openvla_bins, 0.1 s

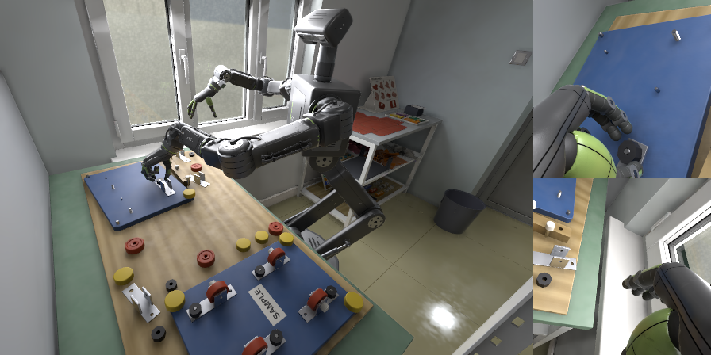R -318 -310 1207, -7 85 52, -95 10 -29, 96, tips 15 -12 123, 21 106 124, 4 106 125, -13 107 122, -28 104 102. L -411 0 923, -9 85 52, 99 4 10, 31, tips 16 -23 124, 23 -69 125, 6 -70 125, -10 -41 61, -22 -40 55. Base. Camera 565, 8 -85 -52

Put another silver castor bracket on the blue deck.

128 128 128 128 128 128 255 128 128 128 128 128 128 128 128 128 128 128 128 128 128 128 129 123 125 128 131 130 89 128 129 128 128 126 128 128 126 128 128 128 129 128 128 128 128 128 128
